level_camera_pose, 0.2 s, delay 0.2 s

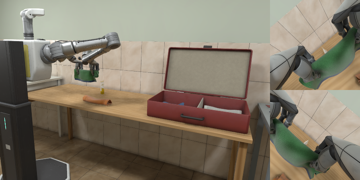R -376 265 1843, 5 99 13, 32 -14 94, 8, tips 15 30 135, 26 53 136, 7 55 137, -11 52 131. L -527 265 1914, 6 99 12, -53 13 -84, 11, tips 15 -29 135, 26 -56 136, 8 -57 138, -12 -55 133. Base. Camera 518, 1 22 98, 100 -3 0
R406566711505599513532486594008t500500500i500500500m500500500r500500500 L368566728506599512447513416011t500500500i500500500m500500500r500500500 B500500500

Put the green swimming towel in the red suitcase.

R410565709506599512531486594000t507548478i492476487m498483490r500495497 L372565727506599512447514416000t507449476i491528485m497517490r501509496
